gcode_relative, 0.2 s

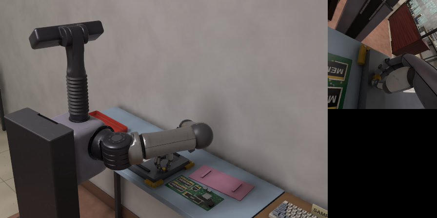R 420 -76 42, 0 -1 -100, -78 63 0, 9, tips 14 29 105, 20 50 104, 4 51 105, -9 36 46. Base. Camera -711 -957 991, 71 56 -43, 63 -78 3

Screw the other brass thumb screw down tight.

G91 G1 X-0.5 Y-0.4 Z0.1 A0.1 B0.2 C-16.8 S0.0
